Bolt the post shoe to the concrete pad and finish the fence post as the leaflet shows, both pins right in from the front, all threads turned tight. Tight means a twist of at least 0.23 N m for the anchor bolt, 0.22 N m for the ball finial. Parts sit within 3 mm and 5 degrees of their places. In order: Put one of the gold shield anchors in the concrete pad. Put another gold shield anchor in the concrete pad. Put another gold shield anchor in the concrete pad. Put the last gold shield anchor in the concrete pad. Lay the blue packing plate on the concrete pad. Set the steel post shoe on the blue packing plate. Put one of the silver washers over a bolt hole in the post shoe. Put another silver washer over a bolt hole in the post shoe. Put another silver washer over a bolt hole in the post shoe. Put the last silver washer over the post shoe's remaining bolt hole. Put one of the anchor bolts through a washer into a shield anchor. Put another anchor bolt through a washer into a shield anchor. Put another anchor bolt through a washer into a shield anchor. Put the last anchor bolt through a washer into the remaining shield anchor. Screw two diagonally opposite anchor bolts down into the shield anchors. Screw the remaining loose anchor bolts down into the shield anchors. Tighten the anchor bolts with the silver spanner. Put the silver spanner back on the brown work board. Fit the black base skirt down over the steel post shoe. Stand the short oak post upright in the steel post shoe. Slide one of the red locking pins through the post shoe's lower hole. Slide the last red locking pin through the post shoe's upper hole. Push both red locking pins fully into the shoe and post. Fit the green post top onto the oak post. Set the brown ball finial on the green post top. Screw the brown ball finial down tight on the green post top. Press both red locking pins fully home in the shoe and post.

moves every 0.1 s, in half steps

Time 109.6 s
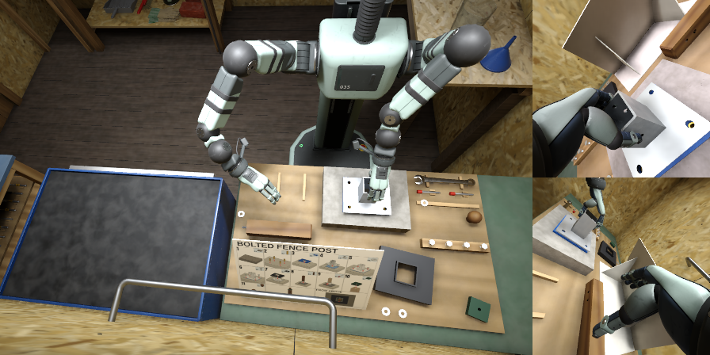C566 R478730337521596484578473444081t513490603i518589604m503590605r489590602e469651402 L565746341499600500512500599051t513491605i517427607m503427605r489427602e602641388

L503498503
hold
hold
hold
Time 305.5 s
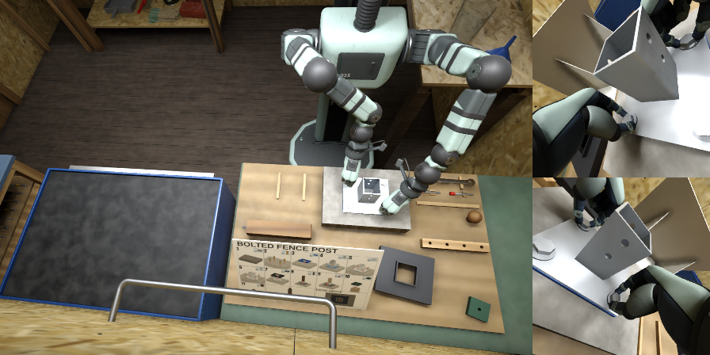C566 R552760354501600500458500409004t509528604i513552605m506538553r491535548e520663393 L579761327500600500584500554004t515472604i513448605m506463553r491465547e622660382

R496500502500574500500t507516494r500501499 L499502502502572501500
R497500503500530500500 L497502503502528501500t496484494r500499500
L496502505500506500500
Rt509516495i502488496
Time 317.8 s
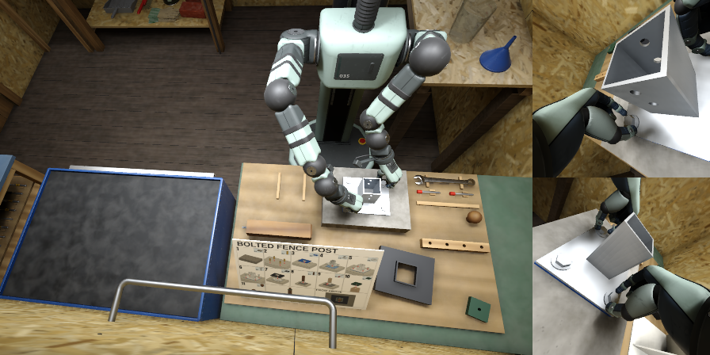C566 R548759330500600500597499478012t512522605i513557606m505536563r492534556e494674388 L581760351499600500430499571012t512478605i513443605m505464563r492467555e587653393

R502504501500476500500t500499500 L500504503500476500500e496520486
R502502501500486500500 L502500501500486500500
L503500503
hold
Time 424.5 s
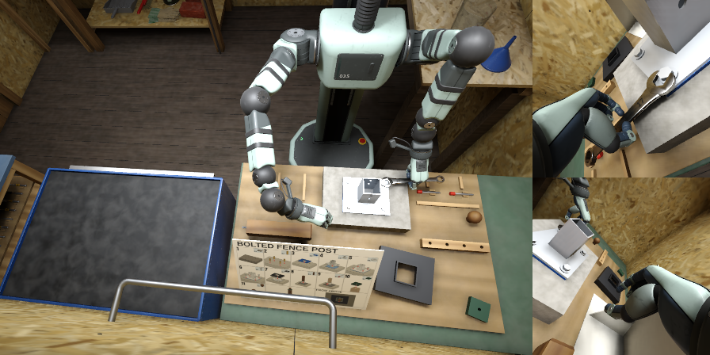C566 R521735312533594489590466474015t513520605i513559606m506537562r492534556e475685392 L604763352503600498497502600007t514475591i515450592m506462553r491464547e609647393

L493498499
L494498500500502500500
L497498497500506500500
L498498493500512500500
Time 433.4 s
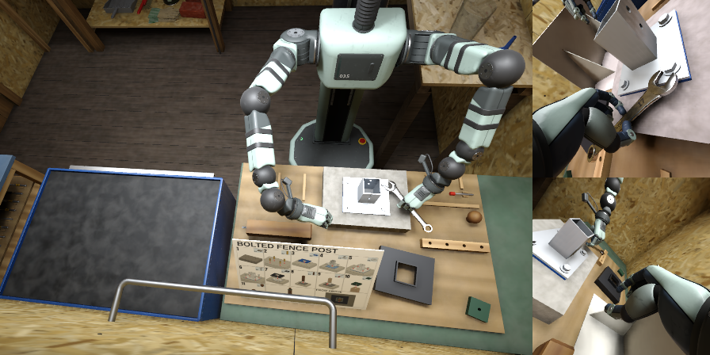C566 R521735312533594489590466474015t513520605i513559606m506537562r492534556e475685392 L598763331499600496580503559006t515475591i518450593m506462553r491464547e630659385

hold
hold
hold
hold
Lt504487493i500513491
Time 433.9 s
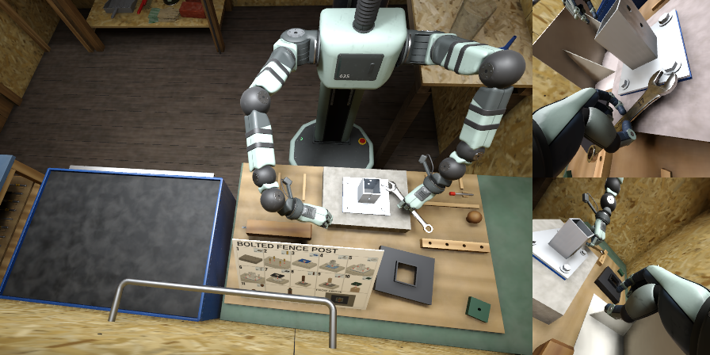C566 R521735312533594489590466474015t513520605i513559606m506537562r492534556e475685392 L598763331499600496580503559006t515475590i518450593m506462553r491464547e631659385

L502498501
Li502513492
L500494503t502488494i502511494
L497476503t501489494i502510494
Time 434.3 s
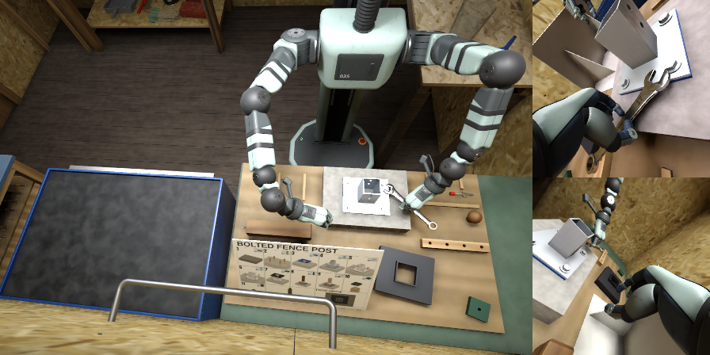C566 R521735312533594489590466474015t513520605i513559606m506537562r492534556e475685392 L598762330499600496581503559006t517475591i515450593m506462553r491464547e631659385

L497454503t501490495i502509495
L500432503t501491495
L500416503t498495499i501506498
L496406505501500498500
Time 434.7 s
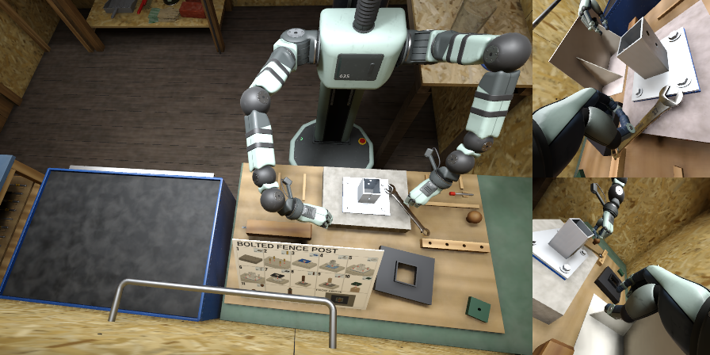C566 R521735312533594489590466474015t513520605i513559606m506537562r492534556e475685392 L598748330499600495581503559000t518467587i516457589m506462553r491464547e631650392

L490406505501504496500t497503504i500499503m500501510r500502508
L467416511500514497500t498500503i500500502
L456440515501516498500t499497502
L474472509
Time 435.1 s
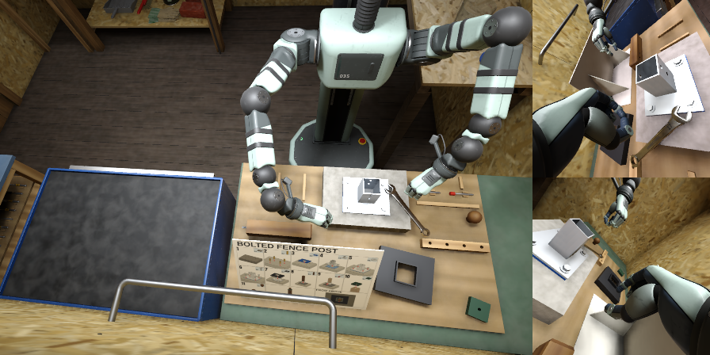C566 R521735312533594489590466474015t513520605i513559606m506537562r492534556e475685392 L592731332501600496585502553000t515468591i516457592m506464562r491466555e627641401

L495494503500502500500t500499499i500502499r500500501
Lt500498498i500504498m500500499r500500499
Lm500500497r500500498
hold
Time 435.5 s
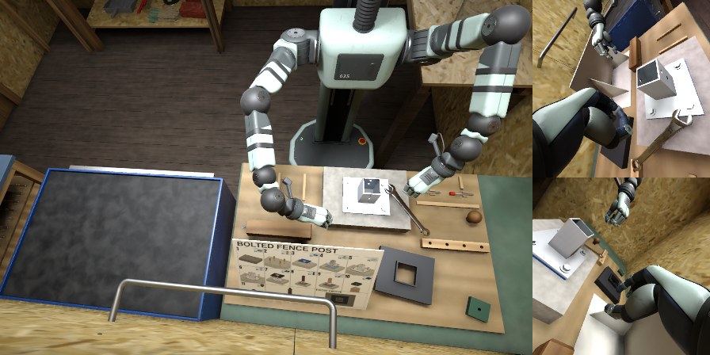C566 R521736312533594489590466474015t513520605i513559606m506537562r492534556e475685391 L591730333501600496585501552000t515467590i516458592m506463561r491466554e627641401

Lm500500497r500500498
L502504501t500498499i500502498r500500498
L507524498503500505500t500503500i500495499m499500500r500500499
L512546495506500511500t499511501i498486500m499500502r500500502
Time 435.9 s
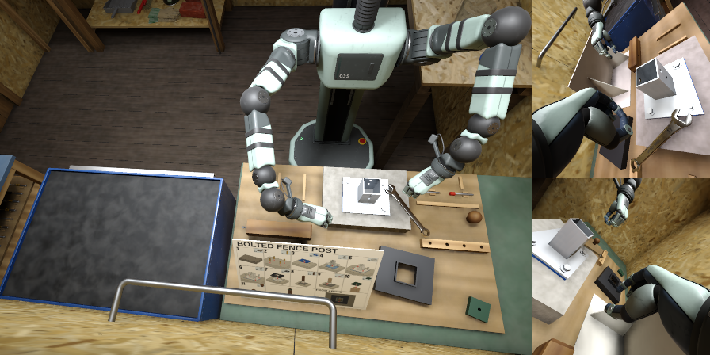C566 R521735312533594489590466474015t513520605i513559606m506537562r492534556e475685392 L591733332499600497585502552000t515467590i516457591m506463559r491466552e628643399

L519570490508500515500t499514500i498482500m500501503r500500504
L523584486508500518500t499513501m500500503r500500503
L523582488508498518500i499493500
L518572492507498517500t500503500
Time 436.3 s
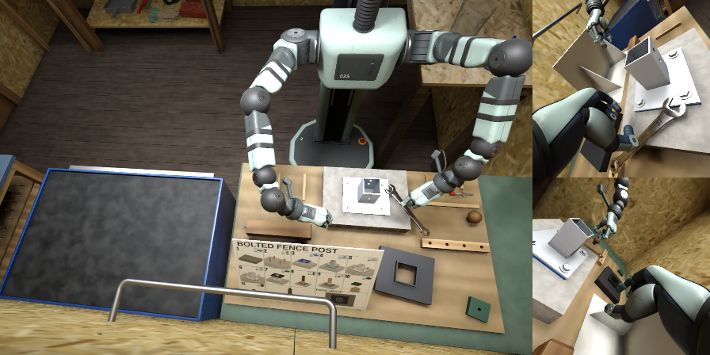C566 R521736311533594489590466474015t513520605i513559606m506537562r492534556e475685392 L596750329487599504584509553018t514482591i514439591m505464562r491466555e636657388

L508552497504500511500
L502534501
L500514503
L500502503
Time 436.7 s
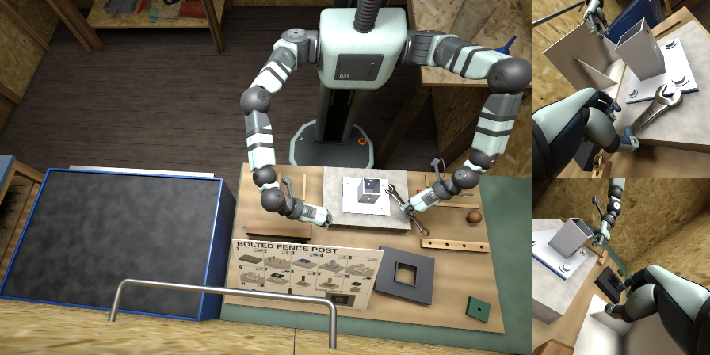C566 R521735312533594489590466474015t513520605i513559606m506537562r492534556e475685392 L597758329482598506584512553019t514483591i514439591m505463562r491466555e638665384

hold
hold
hold
L499514502497500503500
L500528503496502505500
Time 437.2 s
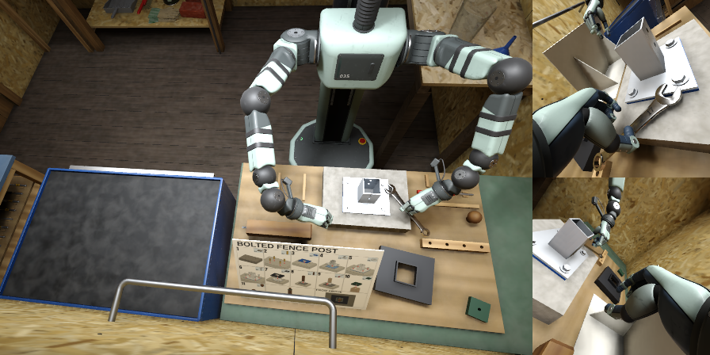C566 R521735312533594489590466474015t513520605i513559606m506537562r492534556e475685392 L597760329481598505584513553019t514483591i514439591m505463562r491466555e639666384

L500528503497502503500
L500520503496500502500
L500516503
L500514503500500500500
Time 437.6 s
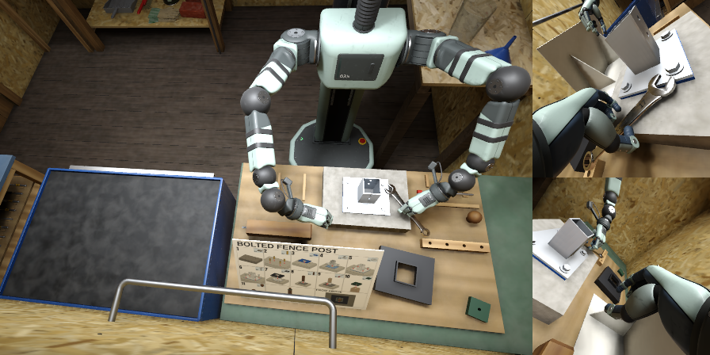C566 R521735312533594489590466474015t513520605i513559606m506537562r492534556e475685392 L597765329480598503584515552019t514483591i514439591m505463562r491466555e640670382

L499506502
hold
hold
Lt500496500i500503500
Lt501495500i501505500
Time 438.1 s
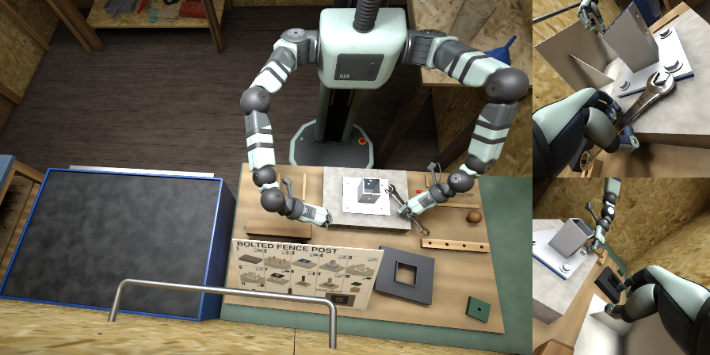C566 R521735312533594489590466474015t513520605i513559606m506537562r492534556e475685392 L597766329480598504584515552018t514482591i514439591m505463562r491466555e639671382

hold
Li500505500
Lt500498500i500505500
Lt500498500i501505500
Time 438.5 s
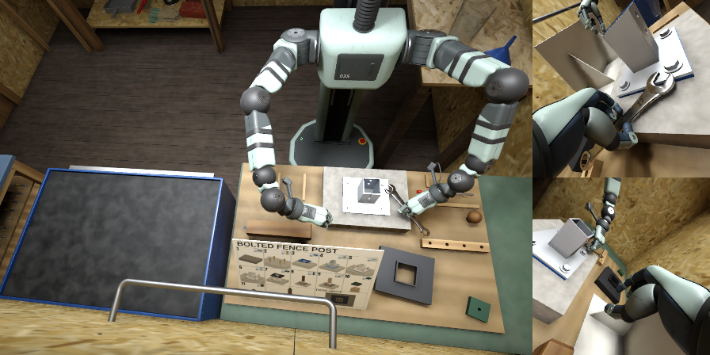C566 R521735312533594489590466474015t513520605i513559606m506537562r492534556e475685392 L597766329480598504584515552010t515477591i515445592m505463562r491466555e639671382

Lt500497500i501505500
Lt500497500i501505500
Lt500502500i500505500
Lt500500499i500501499
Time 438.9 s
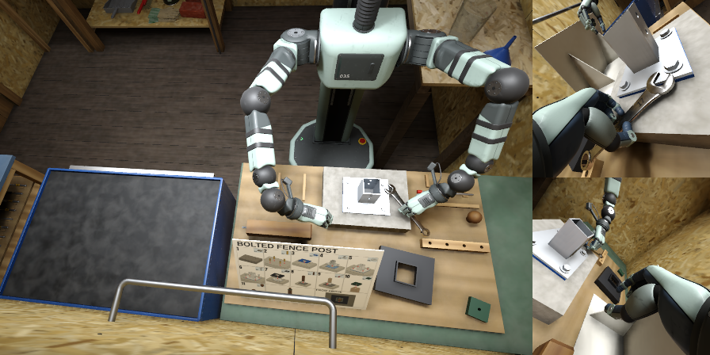C566 R521735312533594489590466474015t513520605i513559606m506537562r492534556e475685392 L597766329480598504584515552007t514476591i515450592m505463562r491466555e639671382

Lt500497498i500503498m500500499r500500499
L500500503t501493497i501504497m500500497r500500497
L500496503i501505497
L499490502i501506497m500500497r500500498
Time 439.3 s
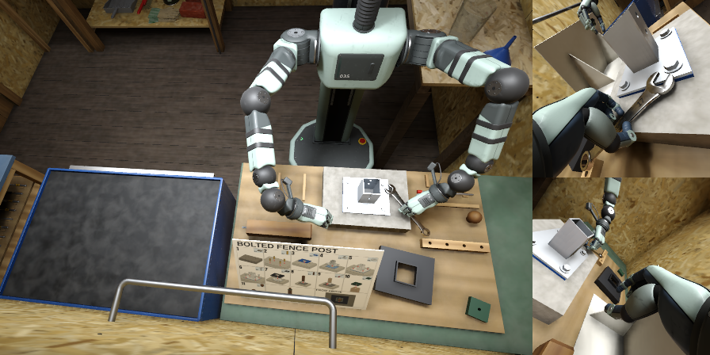C566 R521735312533594489590466474015t513520605i513559606m506537562r492534556e475685392 L597766329480598504584515552007t515476591i515450592m505463560r491466553e639671382

L499486502t500494497m500500497r500500498
L500484503r500500498
L500486503m500500497r500500498
L500490503
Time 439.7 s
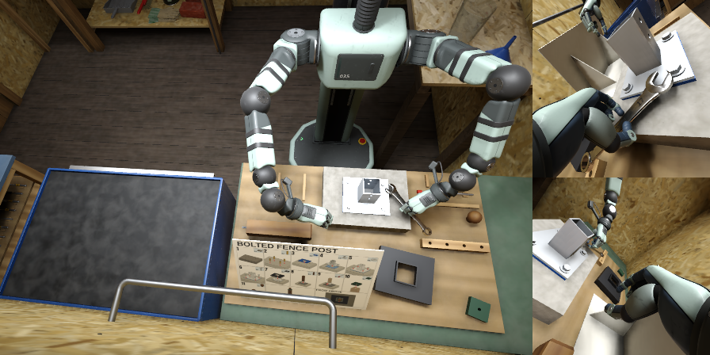C566 R521735312533594489590466474015t513520605i513559606m506537562r492534556e475685392 L597763329480598504584515552006t515476591i515450592m505463556r492466551e640669382

Lm500500498r500499498
Lm500500498
hold
Lm500499498r500499498
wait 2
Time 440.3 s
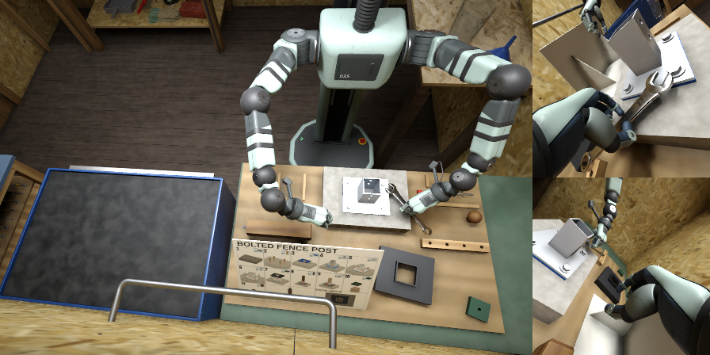C566 R521735312533594489590466474015t513520605i513559606m506537562r492534556e475685392 L597763329480598504584515552007t515476591i515450592m505462553r491464547e640669383

L499478502
L499454502
L500432503
L500416503
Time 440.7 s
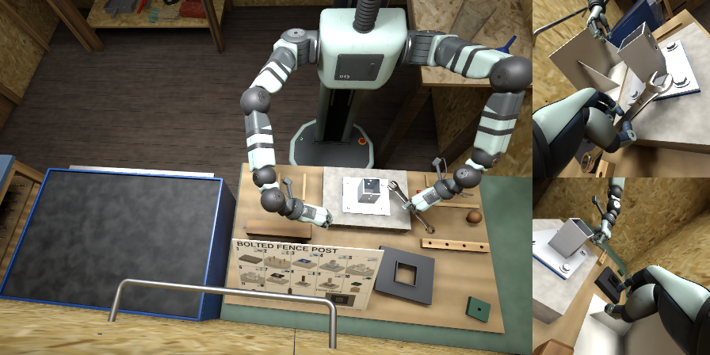C566 R521735311533594489590466474015t513520605i513559606m506537562r492534556e475685392 L597755328480598504584515552007t515476591i515450592m505462553r491464547e640663386

L496406505
L490402505498504499500
L471410512498512496500
L447422518498520496500
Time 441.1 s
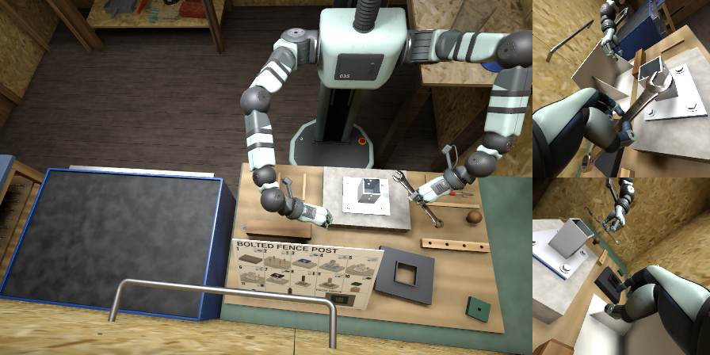C566 R521735312533594489590466474015t513520605i513559606m506537562r492534556e475685392 L594734330481598503586515549007t515476591i515450592m505462553r491464547e638652394

L425452525495526496500
L410478531494532495500
L405494534494536495500
L403498535494536495500
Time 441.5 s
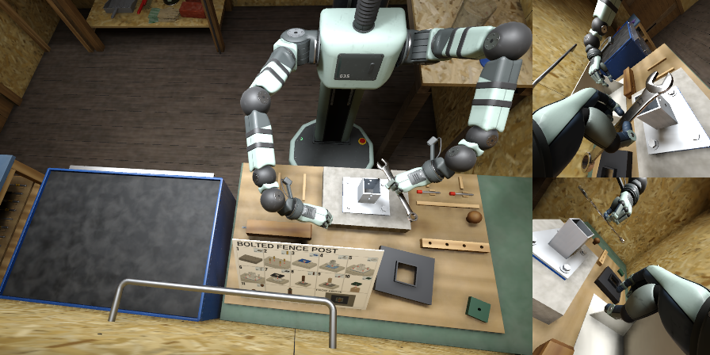C566 R521735312533594489590466474015t513520605i513559606m506537562r492534556e475685392 L576728336486599504595513527007t515476591i515450592m505462553r491464547e628647394

L405504534494534495500
L406510535494534495500
L413528533494532495500
L421548530494530495500
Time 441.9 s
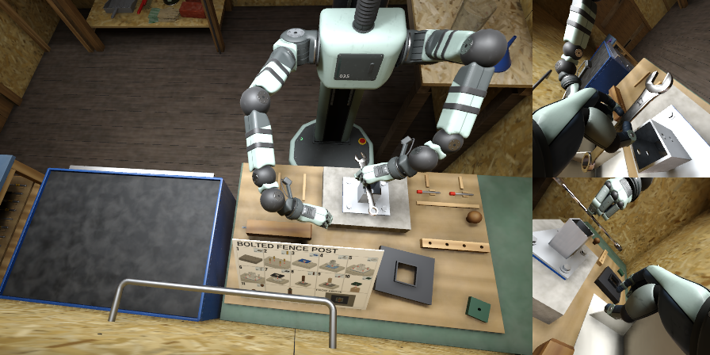C566 R521735312533594489590466474015t513520605i513559606m506537562r492534556e475685392 L556731343491600502600509501007t515476591i515450592m505462553r491464547e614649391

L431568525494526498500
L442578521496522499500
L450580521497518497500
L453578520497518497500
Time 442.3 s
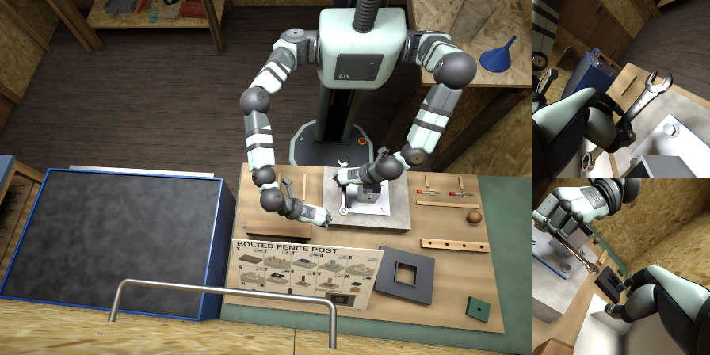C566 R521736311533594489590466474015t513520605i513559606m506537562r492534556e475685392 L542748348494600501598506483007t515476591i515450592m505462553r491464547e601659384

L463566515496514499500
L475554513497510500500
L488542508
L499532504
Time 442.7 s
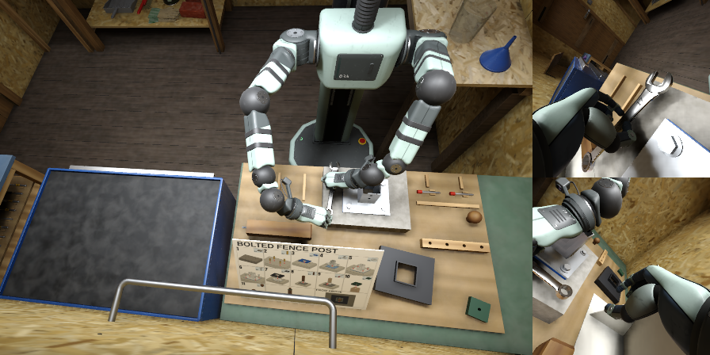C566 R521735312533594489590466474015t513520605i513559606m506537562r492534556e475685392 L535761350495600499597505475007t515476591i515450592m505462553r491464547e594668381

L503516503500500500500
hold
hold
L503498503
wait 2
